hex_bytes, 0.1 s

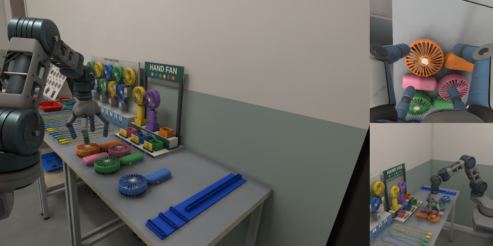R -390 371 927, 5 100 5, 98 -6 20, 108, tips 0 -63 158, 64 0 157, 0 63 157, -63 0 157. Base. Camera 464, 2 30 95, 100 -7 0

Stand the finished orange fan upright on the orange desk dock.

8027EC875821800805545800800800800800800800800800800800800800800800
